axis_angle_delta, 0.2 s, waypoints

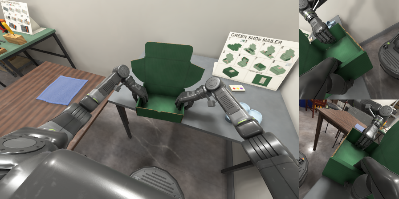R 499 -11 35, -13 5 -99, -11 99 6, 3, tips 15 39 122, 18 57 125, 4 58 123, -12 60 120, -27 60 109. L 462 248 22, -12 3 -99, -12 99 4, 3, tips 17 -48 122, 20 -66 124, 4 -66 123, -13 -65 122, -28 -87 110. Base. Head 20 51. Camera 70 27 626, 57 22 -79, 35 -94 -1

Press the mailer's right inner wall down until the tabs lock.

right position: -0.1 -0.2 -2.3; rotation: -0.78 0.31 -0.54 1.1; gripper: 0.0; thumb: 0.3 1.7 -0.7; index: 0.2 -1.3 -0.5; middle: 0.0 -0.3 -0.1; ring: 0.0 -0.1 0.0; little: 0.0 -0.1 -0.1
left position: 0.0 0.0 -0.3; rotation: 0.33 0.83 0.44 0.5; gripper: 0.0; thumb: 0.1 -3.3 -2.3; index: 0.0 2.0 -0.8; middle: 0.1 0.7 -0.3; ring: 0.0 0.3 -0.1; little: 0.0 -0.1 0.0
base: 0.0 0.0 0.0
head: 0.1 -0.1
